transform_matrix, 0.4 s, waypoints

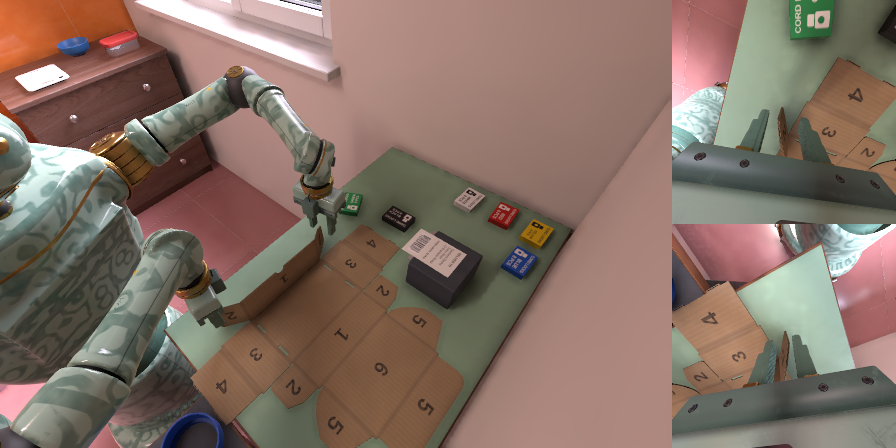R 417 32 58, 0 0 -100, -78 63 0, 24. L 559 309 59, -1 0 -100, 96 -26 -1, 41. Base. Camera 775 -197 686, -22 62 -75, 96 27 -6
right matrix: -0.629 -0.777 -0.003 0.417 -0.777 0.629 -0.003 0.032 0.004 0.000 -1.000 0.058; gripper: 0.024
left matrix: 0.263 0.965 -0.008 0.559 0.965 -0.263 0.004 0.309 0.002 -0.009 -1.000 0.059; gripper: 0.041
base: 0.000 0.000 0.000

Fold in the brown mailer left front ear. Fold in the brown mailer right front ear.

right matrix: -0.630 -0.777 -0.001 0.432 -0.777 0.630 -0.002 0.024 0.002 0.000 -1.000 0.056; gripper: 0.011
left matrix: 0.262 0.965 -0.009 0.573 0.965 -0.262 0.003 0.300 0.001 -0.010 -1.000 0.057; gripper: 0.010
